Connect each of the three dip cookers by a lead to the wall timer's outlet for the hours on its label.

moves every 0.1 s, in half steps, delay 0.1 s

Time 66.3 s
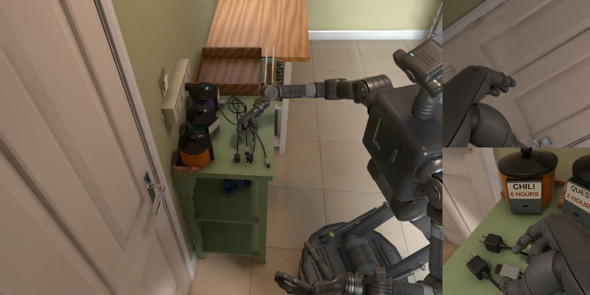C547 R502786526502574433400500498020t515522625i515571626m506543574r490540566l478539560e602761572 L527728357430484570571502571096t515512623i521394624m504394625r487393622l472396602e641782355

R497514503
R499506499
hold
hold
hold
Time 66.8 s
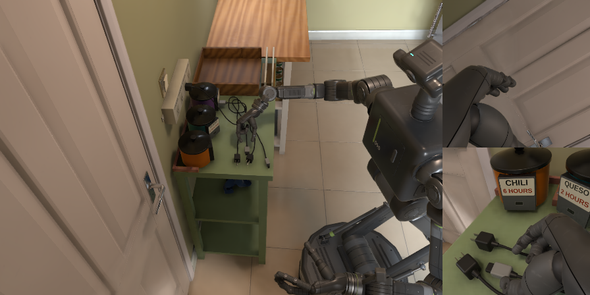C547 R502789528501574433400500498020t515522625i515571626m506543574r490540566l478539560e602762571 L527728357430484570571502571096t515512623i521394624m504394625r487393622l472396602e641782354

hold
hold
R501498499
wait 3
R498508490500502500500
R497518483
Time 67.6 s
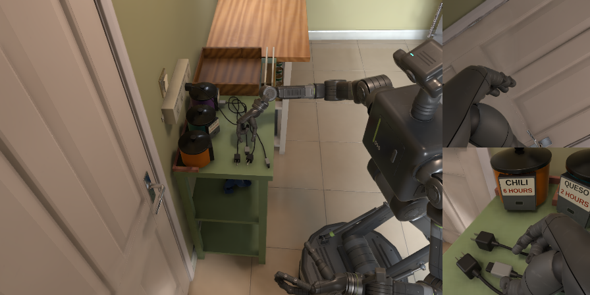C547 R502789528501574433400500498020t515522625i515571626m506543574r490540566l478539560e602762571 L527728357430484570571502571096t515512623i521394624m504394625r487393622l472396602e641782355

R497530477500502500500
R497534477500502500500
R498532482
R498524487
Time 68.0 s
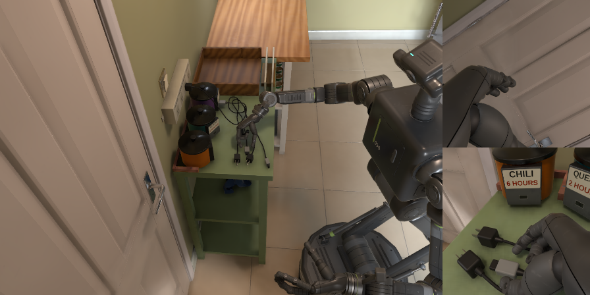C547 R501794524500574432400500500020t515522625i515571626m506543574r490540566l478539560e602765569 L527728357430484570571502571096t515512623i521394624m504394625r487393622l472396602e641782355

R500514494
hold
hold
Rt500504500i500496500
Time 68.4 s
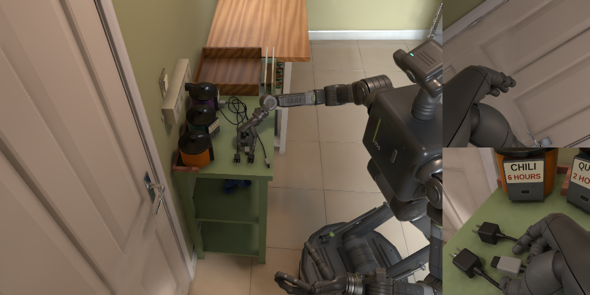C547 R501797523500574432400500500020t515522625i515571626m506543574r490540566l478539560e602766567 L527728357430484570571502571096t515512623i521394624m504394625r487393622l472396602e641782355

Rt500506500i500494500
Rt500506500i500494500
Rt500506500i500494500
Rt500505500i500494500
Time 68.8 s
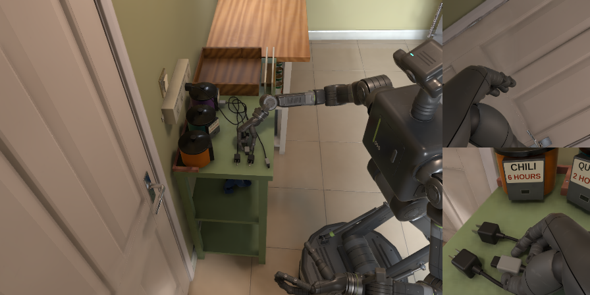C547 R501797523500574432400500500012t515528625i516565626m506543574r490540566l478539560e602766567 L527728357430484570571502571096t515512623i521394624m504394625r487393622l472396602e641782355

Rt499505500i500494500
Rt500503499i500495499
Rt500508498i501491497m500500498r500500498l501500498
Rt501513496i502486495m500500497r500500497
Rm500500497r500500497l501500497
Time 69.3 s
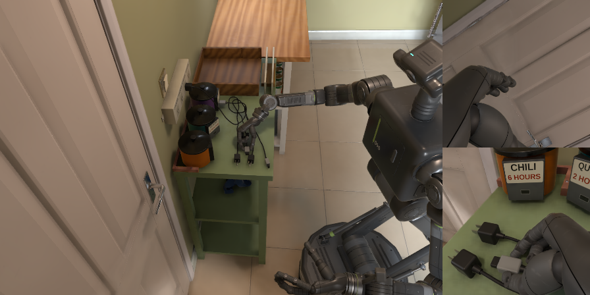C547 R501797523500574432400500500009t515529625i515562626m506543573r490540566l479539559e602766567 L527728357430484570571502571096t515512623i521394624m504394625r487393622l472396602e641782355

Rt501515496i502486496m500500497r500500497
Rm500500497r500500497l501500497
Rm500500497r500500497
Rm500500497r500500497l500500498
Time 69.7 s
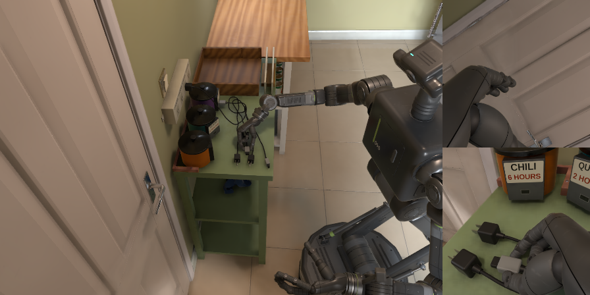C547 R501797523500574432400500500008t515530625i515561626m506544569r490540561l479539555e602766567 L527728357430484570571502571096t515512623i521394624m504394625r487393622l472396602e641782355

Rm500500497r500500497l500500498
hold
R499492499500506500500m500500497r500501498l500501498
R500482500500512500500
R500470500500522500500
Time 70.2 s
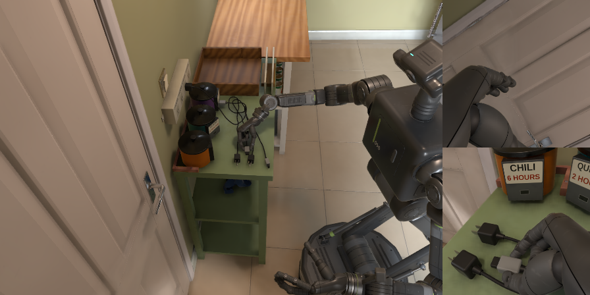C547 R501796523499574432400500502008t515530625i515561626m507544565r490540558l479540552e603766567 L527728357430484570571502571096t515512623i521394624m504394625r487393622l472396602e641782355

R500462500500532500500m500501498r499501499l500501499
R499462501501540499500
R496468501501542499500
R492476503500542500500r500502499l500501499e514534472
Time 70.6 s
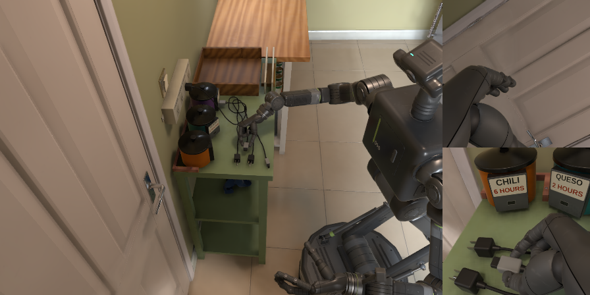C547 R501790523485574435403501523008t515530625i515562626m507545563r490541557l478541551e607765569 L528728357430484570571502571096t515512623i521394624m504394625r487393622l472396602e641782354

R492482503500542500500
R490484504500544500500
R487486504500544500500
R487492504499544499500
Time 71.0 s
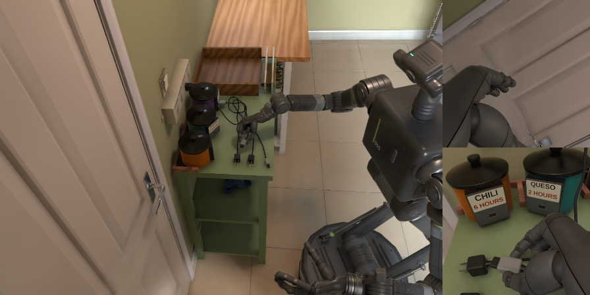C547 R499786524467574442413501550008t515530625i515562626m507545562r490543556l478542550e609772563 L528728357430484570571502571096t515512623i521394624m504394625r487393622l472396602e641782354

R485494504501542499500
R486496503501542499500
R485496504501542499500
R486498506501542499500
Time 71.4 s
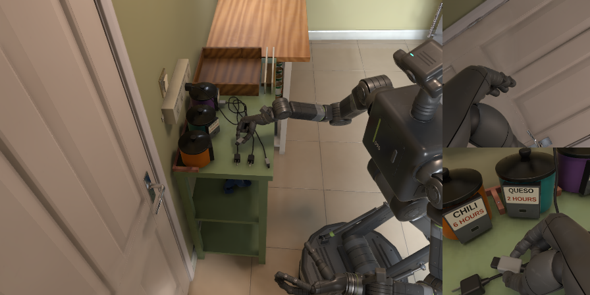C547 R495785526452574453431501572008t514530625i515562626m507545562r490543556l478542550e606780552 L528728357430484570571502571096t515512623i521394624m504394625r487393622l472396602e641782354

R485500504501542499500
R485502504501542499500
R485502504500542500500t503515496
R483502506500542500500e461512445
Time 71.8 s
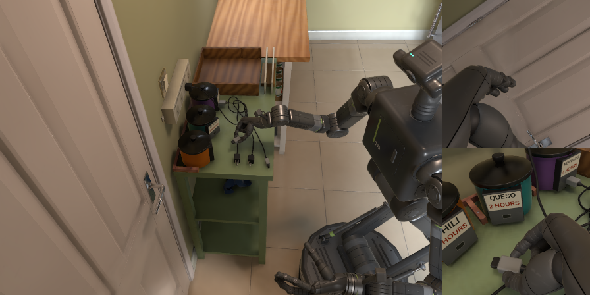C547 R492785527442575468453501588008t514530625i515562626m507545562r490543556l478542550e601786540 L527728357430484570571502571096t515512623i521394624m504394625r487393622l472396602e641782354

R483502506501544499500e457508447
R480502506500544497500e454504447
R480502506500542497500
R480502506500542500500
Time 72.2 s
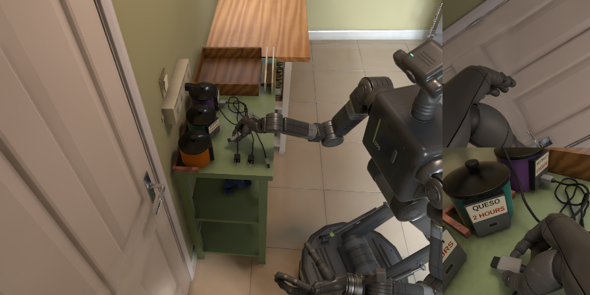C547 R489786529436575486480502598008t515530625i515562626m507545562r490543556l478542550e593788529 L527728357430484570571502571096t515512623i521394624m504394625r487393622l472396602e641782354

R482502507501542499500
R480502506501542499500
R479502507501542499500e446480475
R479504507500544500500e443474487
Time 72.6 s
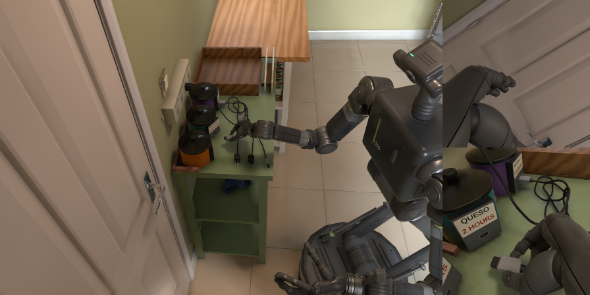C547 R485787531435576504508501600008t515530625i515562626m507545562r490543556l478542550e584787519 L527728357430484570571502571096t515512623i521394624m504394625r487393622l472396602e641782355

R478506512500544500500e443472484
R478506512499542499500
R475506512500542497500
R475508515500542497500
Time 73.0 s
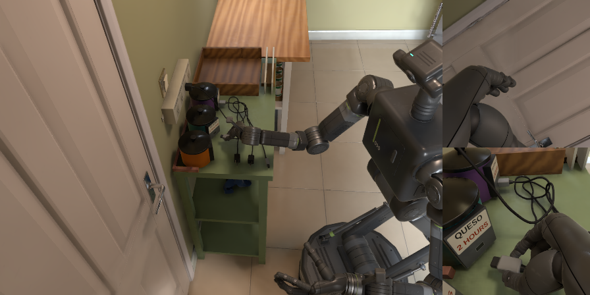C547 R481788534439576522536501593008t515530625i515562626m507545562r490543556l478542550e574782515 L527728357430484570571502571096t515512623i521394624m504394625r487393622l472396602e641782355

R471512516500540500500
R475510517500534500500
R480508514500526500500
R489504509500514500500
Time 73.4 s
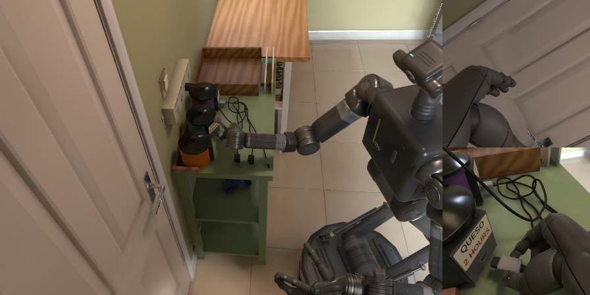C547 R476790537447576537558501582008t515530625i515562626m507545562r490543556l478542550e563774508 L527728357430484570571502571096t515512623i521394624m504394625r487393622l472396602e641782355

R496502504500506500500
hold
hold
hold
hold
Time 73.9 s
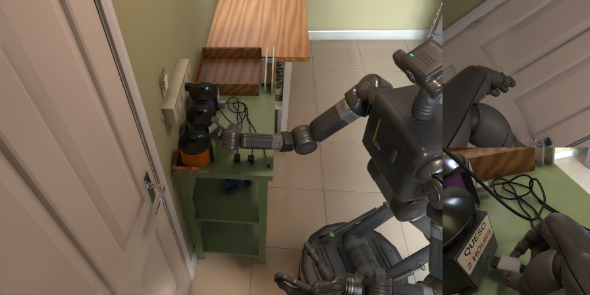C547 R475791538448576539561500579008t515530625i515562626m507545562r490543556l478542550e560772507 L527728357430484570571502571096t515512623i521394624m504394625r487393622l472396602e641782355

hold
R501498501
R503498503
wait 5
R496496504499504499500
R490496507499506499500
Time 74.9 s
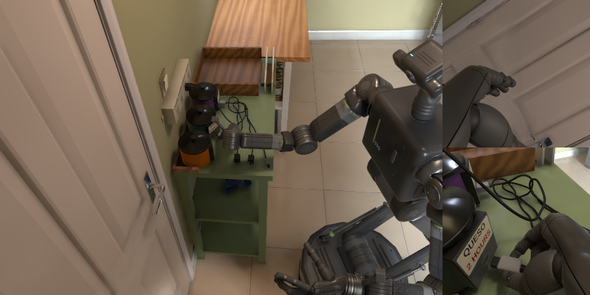C547 R475791538449576539561500579008t515530625i515562626m507545562r490543556l478542550e560772507 L527728357430484570571502571096t515512623i521394624m504394625r487393622l472396602e641782355

R489496509
R492500509
R493498507
R494498506
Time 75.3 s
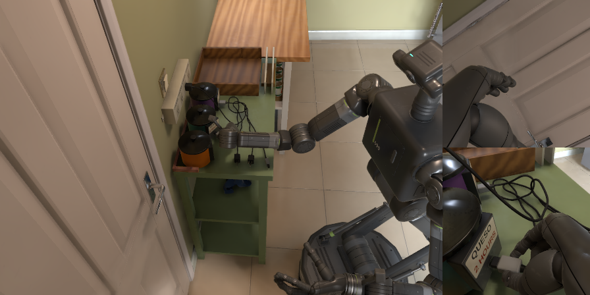C547 R473790539450577540563500578008t515530625i515562626m507545562r490543556l478542550e557769507 L527728357430484570571502571096t515512623i521394624m504394625r487393622l472396602e641782355

R497498506
hold
hold
hold
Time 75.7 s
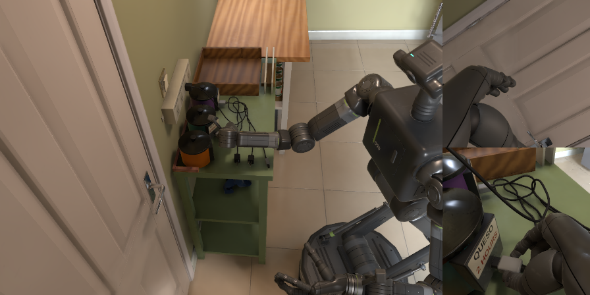C547 R473790540450577540563500577008t514530625i515562626m507545562r490543556l478542550e557769507 L527728356430484570571502571096t515512623i521394624m504394625r487393622l472396602e641782355

R503500500
R506500497
hold
R501500501
R497498506
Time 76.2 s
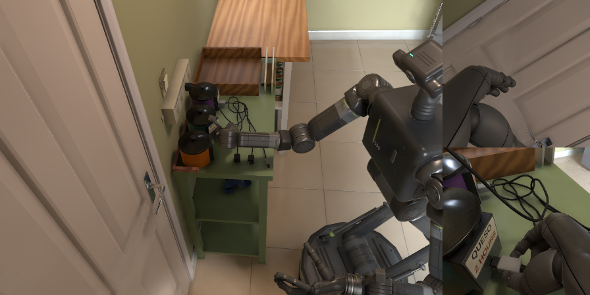C547 R473790539450577540563500578008t515530625i515562626m507545562r490543556l478542550e557769507 L527728357430484570571502571096t515512623i521394624m504394625r487393622l472396602e641782355

R496498507
hold
hold
hold
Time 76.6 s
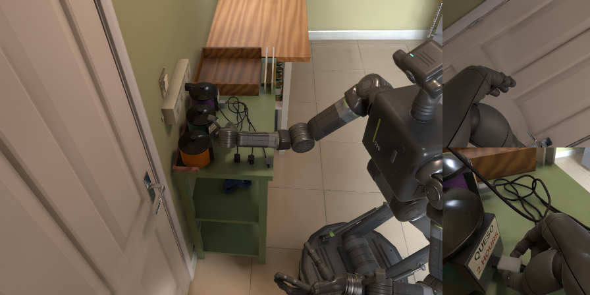C547 R472790540450577540563500578008t515530625i515562626m507545562r490543556l478542550e557769507 L527728357430484570571502571096t515512623i521394624m504394625r487393622l472396602e641782355

R497498503494506500500t504521493i504480492m500500501l500500501
R494498506492510500500t504524491i504477490
R490498507489512500500
R490500510492508500500i504477491l501500500
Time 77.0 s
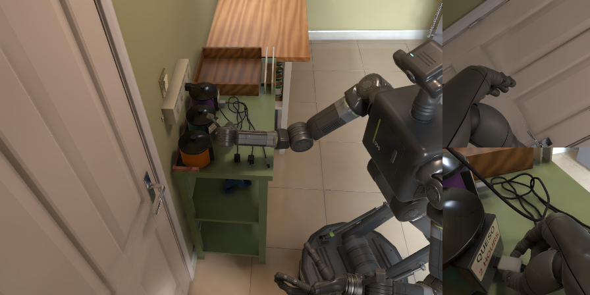C547 R472790540452578540566503575007t515531624i515562626m507545563r490543556l478542551e555767507 L527728357430484570571502571096t515512623i521394624m504394625r487393622l472396602e641782355

R485498516m500500499
R481500520499502501500
R476498522
R475500523
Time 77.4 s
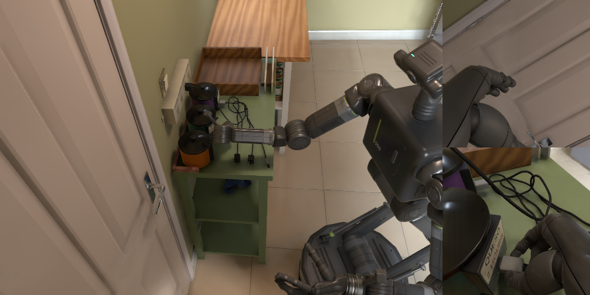C547 R470790542453579539569505573007t512532624i515562626m507545562r490543556l478542551e552763507 L528728356430484570571502571096t515512623i521394624m504394625r487393622l472396602e641782355

R475500523t509522492
R478500520
R483498514500500500500
R487498510
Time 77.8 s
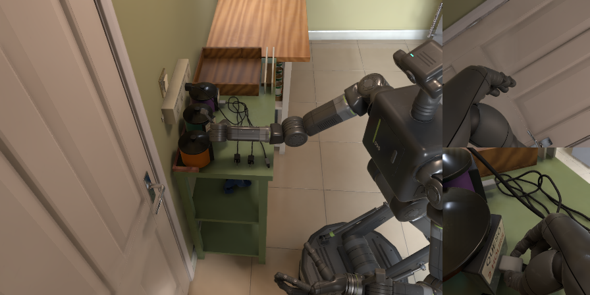C547 R466791544453579539569505573007t513531624i515562626m507545562r490543556l478542551e549760508 L527728357430484570571502571096t515512623i521394624m504394625r487393622l472396602e641782355

hold
hold
hold
R497498503
R501498501
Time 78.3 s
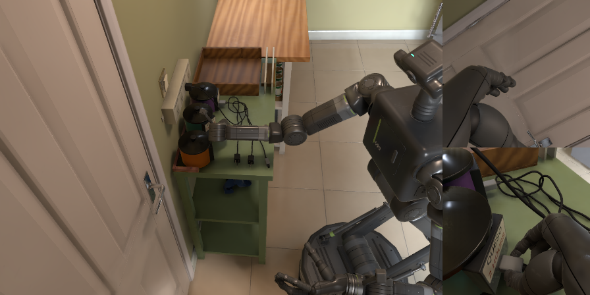C547 R466791545454580539569505572007t513532624i515563626m507545562r490543556l478542551e548758508 L528728356430484570571502571096t515512623i521394624m504394625r487393622l472396602e641782355

R503498500
R503498500
R503498500
hold
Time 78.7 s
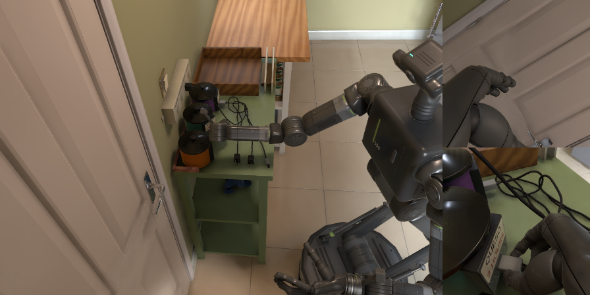C547 R466791545453579539569505572007t514531624i515562626m507545562r490543556l478542551e549759508 L527728357430484570571502571096t515512623i521394624m504394625r487393622l472396602e641782355

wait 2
Rt506517495i503482494
R499498501t502506499i501494499
Rt500499500i500501500
Rt500499500i499501500
Rt500498500i499501500
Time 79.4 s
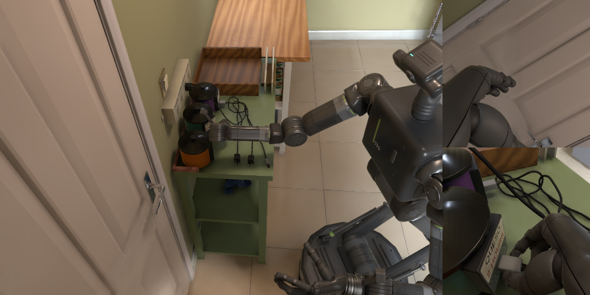C547 R466791545453579539569505573009t514530624i516564626m507545562r490543556l478542551e549759508 L527728357430484570571502571096t515512623i521394624m504394625r487393622l472396602e641782355

Rt501498500i500501500
Rt501495500i500505499m500500502r500499501l500499501
Rt500493500i500509499r500500503l500500503
Rt500494500i500507499m500498507r500499504l500498505
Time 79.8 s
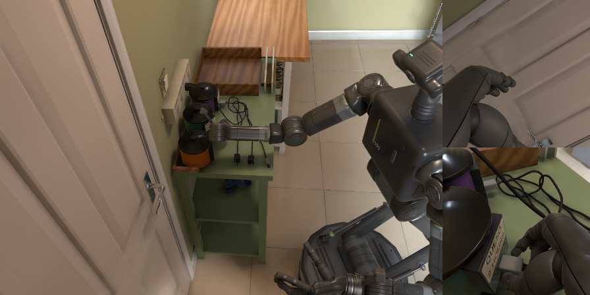C547 R466791545453579539569505573015t515526624i515568626m507545563r490542557l478541552e549759508 L527728357430484570571502571096t515512623i521394624m504394625r487393622l472396602e641782355

Ri500503500m500498508r500497504l500499503
Rm500499507r500498505l501498505
R506494500500496500500t501498500i500501500m499501505r500500504
R511486497500488500500r500501503
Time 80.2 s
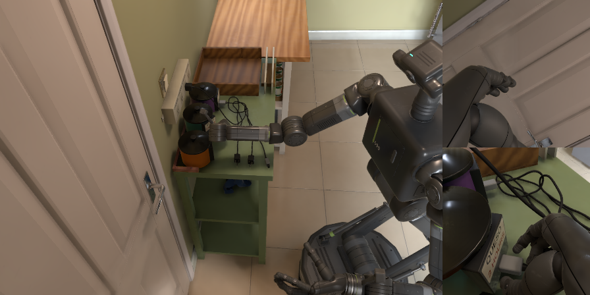C547 R466791545453579539569505573021t515522624i515573626m507543572r490540563l478539557e549759508 L527728357430484570571502571096t515512623i521394624m504394625r487393622l472396602e641782355

R518476493500478500500t500498500r500500502
R525466488500468503500m500500501l500500501
R531464485500460503500r500499501
R534466483500456503500e558558532
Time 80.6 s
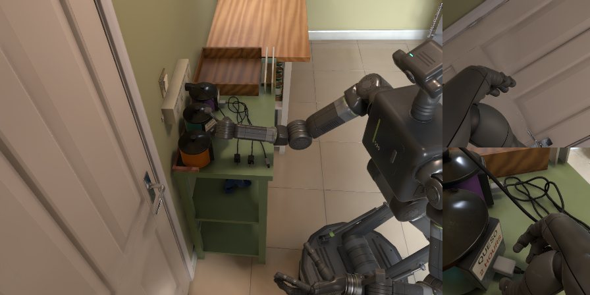C547 R469786542447579531556506583024t515520624i515574625m506544574r490540565l479539559e554766509 L527728357430484570571502571096t515512623i521394624m504394625r487393622l472396602e641782355

R535472481501458501500t500505500i500495500r500500501
R536478480501458501500
R538484481501458501500t500501500i500499500
R538490481500458503500t500506499i500494499m500500499r500500499l500500499
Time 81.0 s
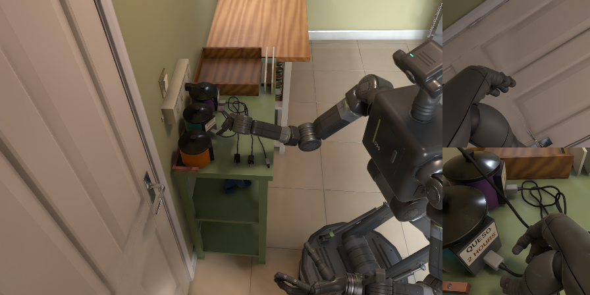C547 R476781538439578515530506595018t515524624i515570625m506543574r490540566l478539560e566777515 L527728357430484570571502571096t515512623i521394624m504394625r487393622l472396602e641782354

R538494481500460503500t500501500i500498500m501500500r499500500l501500500
R539496480500458503500t500506499i500493499m500500499r500500499
R539496480500458503500t500498500i500501500m500500501r500500501e560522542
R539496480500458500500t500498500
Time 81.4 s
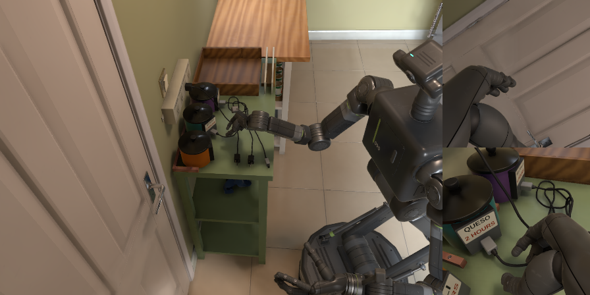C547 R483780533436577497503506600012t515527624i516566625m506543573r490540566l479539559e577783521 L527728357430484570571502571096t515512623i521394624m504394625r487393622l472396602e641782354

R539496480500458500500
R538498478499458501500
R538498478500458503500
R536496480500458503500i499500500
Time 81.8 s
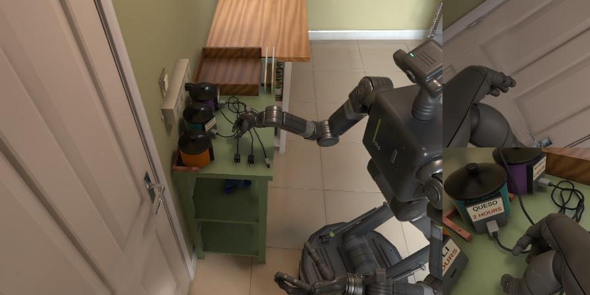C547 R491780528439577480475506597016t515525624i516569625m506543575r490540566l479539560e588786529 L527728357430484570571502571096t515512623i521394624m504394625r487393622l472396602e641782354

R536496480500458503500
R536496480500458503500e552494550
R536498477501458501500
R535498478500458500500
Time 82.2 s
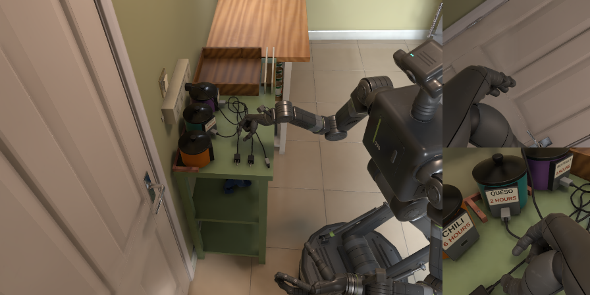C547 R498779524446576464449504586016t515524624i515569625m506543575r490540566l479539560e599787537 L527728357430484570571502571096t515512623i521394624m504394625r487393622l472396602e641782354

R535498478499458501500
R535496478499458501500
R535496478500458503500
R534496477501456501500
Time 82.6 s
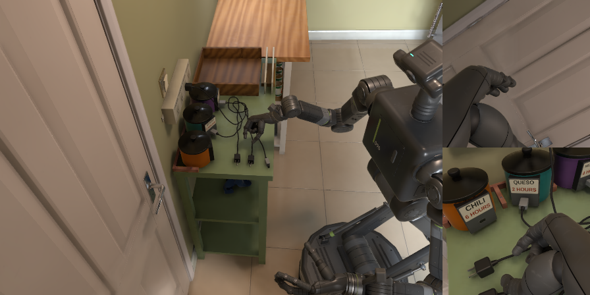C547 R506779519457575450427504569016t515524624i515569625m506543575r490540566l479539560e608784546 L528728357430484570571502571096t515512623i521394624m504394625r487393622l472396602e641782354

R534498477501456501500
R532500478499458501500
R532502478499458501500
R528504480499458501500
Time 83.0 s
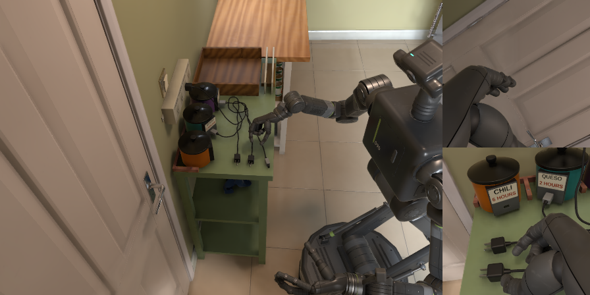C547 R513778514472575440411503545016t515524624i515569625m506543575r490540566l479539560e614780554 L528728357430484570571502571096t515512623i521394624m504394625r487393622l472396602e641782354

R524506481501458501500
R522510483501458501500
R518514484500458503500
R515520487499458501500
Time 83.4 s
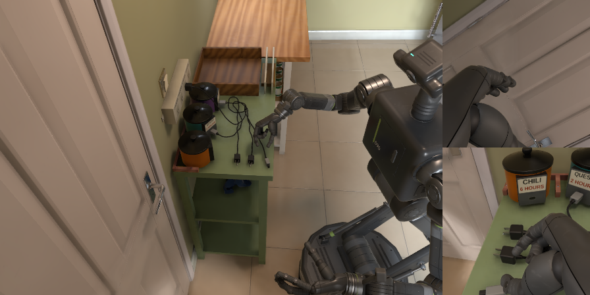C547 R519780511489576435402501519016t515524624i515569625m506543575r490540566l479539560e617774561 L528728357430484570571502571096t515512623i521394624m504394625r487393622l472396602e641782354

R510526490500458500500
R506530491500460500500
R500528494500466503500
R499522499500476503500
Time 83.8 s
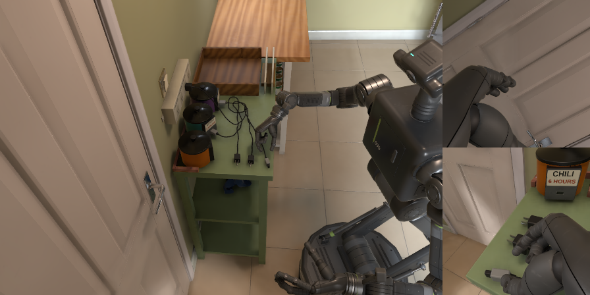C547 R522785509506575434400501492016t515524624i515569625m506543575r490540566l479539560e615769566 L528728357430484570571502571096t515512623i521394624m504394625r487393622l472396602e641782354

R499514499500484500500
hold
R499500499500498500500
hold
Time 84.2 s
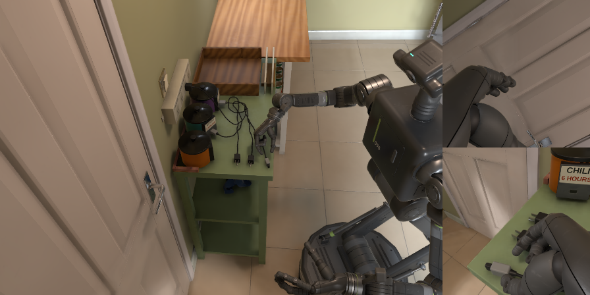C547 R522788509512575435402500482016t515524624i515569625m506543575r490540566l479539560e613769567 L528728357430484570571502571096t515512623i521394624m504394625r487393622l472396602e641782354

hold
hold
hold
R499500499
R497500497
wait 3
R501506493502502507500
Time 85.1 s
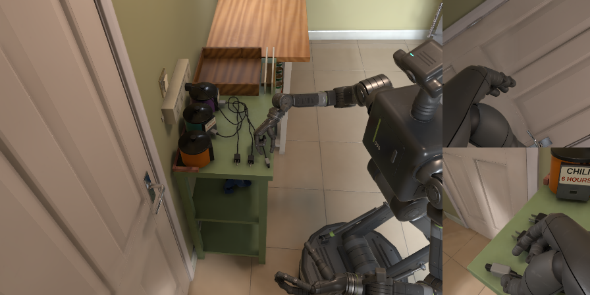C547 R521788508511575435402500482016t515524624i515569625m506543575r490540566l479539560e612769566 L528728357430484570571502571096t515512623i521394624m504394625r487393622l472396602e641782354

R503516486503506514500
R507528476505508521500
R508534474505508524500
R507534479505506518500
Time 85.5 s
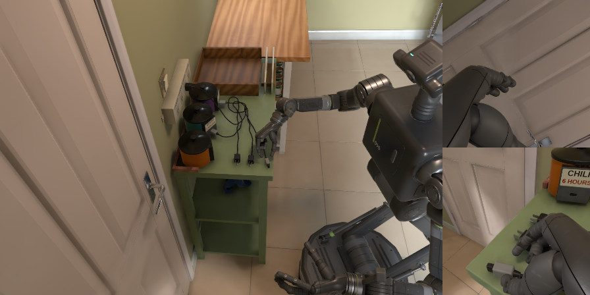C547 R522791505502577436402490486016t515524624i515569625m506543575r490540566l479539560e617772564 L528728357430484570571502571096t515512623i521394624m504394625r487393622l472396602e641782354

R503528486
R494516492
R487508496
R482502496
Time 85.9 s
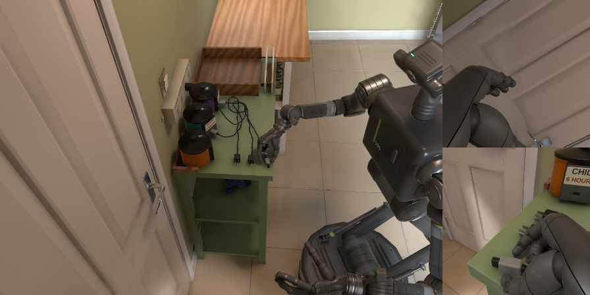C547 R522796503496578438402484488016t515524624i515569625m506543575r490540566l479539560e621775559 L528728357430484570571502571096t515512623i521394624m504394625r487393622l472396602e641782354

R480500497
R483498497
R487498499
R499500499
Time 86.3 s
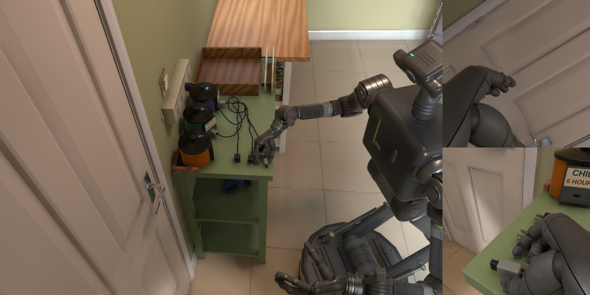C547 R519796502496578437402485487017t515524624i515569625m506543575r490540566l479539560e618776559 L528728357430484570571502571096t515512623i521394624m504394625r487393622l472396602e641782354

R507500498
R514500500
R517498500
R517496503
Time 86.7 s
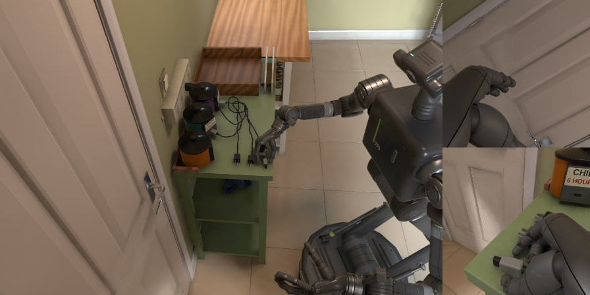C547 R520796502496578438402485488017t515524624i515569625m506543575r490540566l479539560e619776559 L528728357430484570571502571096t515512623i521394624m504394625r487393622l472396602e641782354

R514492503
R511490503
R510492501
R510494501
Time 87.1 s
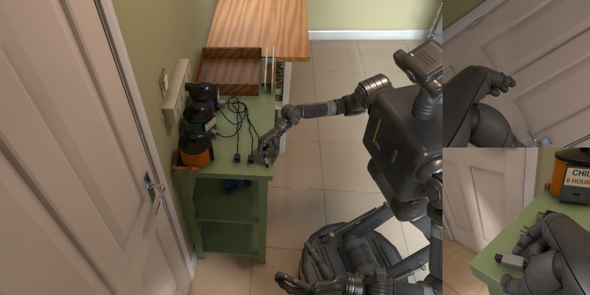C547 R523795503496578438402484488017t515524624i515569625m506543575r490540566l479539560e622775560 L528728357430484570571502571096t515512623i521394624m504394625r487393622l472396602e641782354

R511494503
R513494501
R513496501
hold
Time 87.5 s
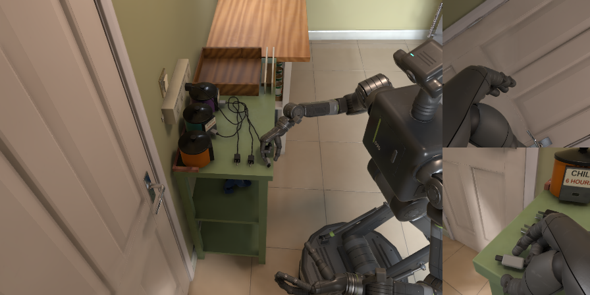C547 R526794503496578438402485488017t515524624i515569625m506543575r490540566l479539560e624774560 L528728357430484570571502571096t515512623i521394624m504394625r487393622l472396602e641782354

hold
hold
R504500501
R510500501
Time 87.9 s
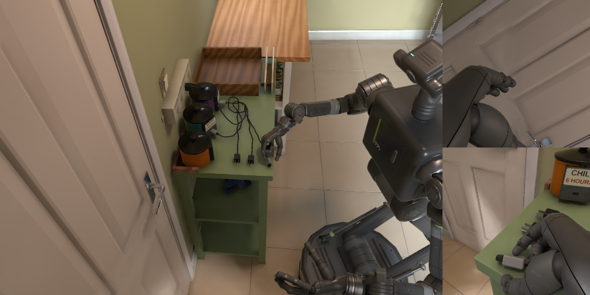C547 R527794503496578438402485488017t515524624i515569625m506543575r490540566l479539560e625774561 L528728357430484570571502571096t515512623i521394624m504394625r487393622l472396602e641782354

R514502503
R514504503
R511504503
R507504501
